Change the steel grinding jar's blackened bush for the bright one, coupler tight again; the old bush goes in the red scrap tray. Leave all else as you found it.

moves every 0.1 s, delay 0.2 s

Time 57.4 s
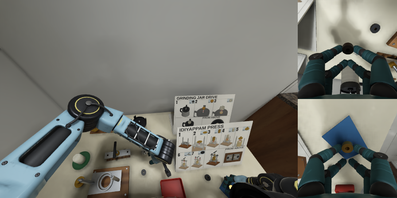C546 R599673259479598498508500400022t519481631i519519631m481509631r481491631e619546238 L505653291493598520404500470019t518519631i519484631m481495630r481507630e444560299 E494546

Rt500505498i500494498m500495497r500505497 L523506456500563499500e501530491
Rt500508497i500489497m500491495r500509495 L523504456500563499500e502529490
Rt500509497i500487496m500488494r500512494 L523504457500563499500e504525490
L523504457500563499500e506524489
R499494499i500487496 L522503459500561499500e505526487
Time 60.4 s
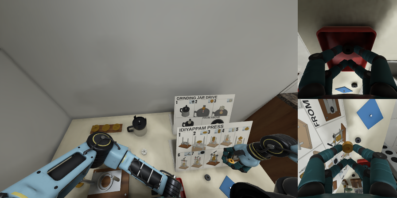C546 R591635285480598501492500400018t519483631i519518631m481506630r481495630e615534225 L524673257521598501493500600020t518519631i519483631m481495630r481507630e446594284 E494546

R472441549500509501500 Lt500507500i500493500m500485500r500514500
R464446544500509500500 Lt500503500i500496500
R451455536500509500500 Lt500499500m500489500
R439464529501510500500 Lm500494500r500505500
R428472522501510501500
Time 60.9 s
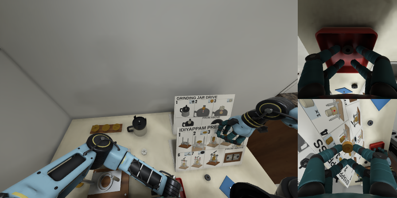C546 R581611306480598504479499402018t519483631i519518631m481506630r481495630e618540234 L524674257521598501493500600033t518526631i519477631m481483631r481518631e446594283 E494546

R421477517501510501500
R418480515501510501500
R417481514501510501500e476529579
R416482513500510501500
R416482512500509501500
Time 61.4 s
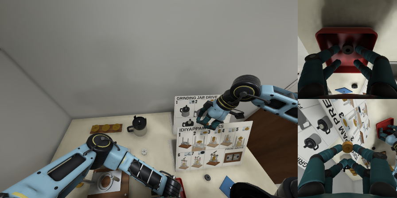C546 R554599316481598507465500406018t519483631i519518631m481506630r481495630e618550258 L524674257521598501493500600031t518523631i519477631m481477631r481523631e446594283 E494546

R417482512500509500500
R418485512501509500500
R422493514501510500500
R427505517501510501500
R436523521501510501500t500507498i500487495
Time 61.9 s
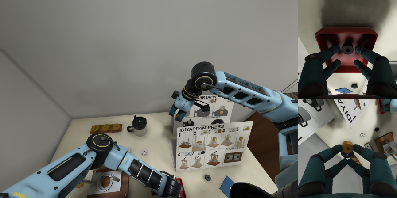C546 R521592322482598509453499412018t519483631i519518631m481506630r481495630e599558290 L524673257521598501493500600031t518523631i519477631m481477631r481523631e446594283 E494546

R444539525501510501500
R452553528501510501500
R456561530501509501500
R459565531501509501500
R460567531502509501500
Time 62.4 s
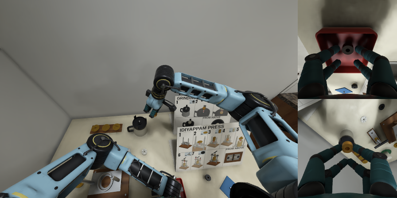C546 R496601332484598511442499419018t519483631i519518631m481506630r481495630e577563305 L525673257521598501493500600031t518523631i519477631m481477631r481523631e446594283 E494546

R462565530502509500500
R465561528502509500500
R471550523502507500500
R479539517502505501500
R488524510
